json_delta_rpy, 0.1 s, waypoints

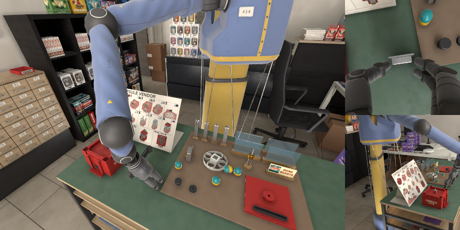R 657 -522 45, -31 15 -94, 58 81 -6, 59, tips 0 -42 176, 15 40 178, -15 40 178. Base. Camera 1083 -393 650, -84 -4 -55, -3 100 -2

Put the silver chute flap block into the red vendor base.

{"arm": {"position": {"x": -0.5, "y": -0.7, "z": -9.6}, "rotation": {"roll": -0.3, "pitch": -0.6, "yaw": -0.5}, "thumb": {"thumb_x": 0.0, "thumb_y": 1.8, "thumb_z": 0.0}, "index": {"index_x": 0.0, "index_y": -1.8, "index_z": 0.0}, "middle": {"middle_x": 0.0, "middle_y": -1.8, "middle_z": 0.0}}}
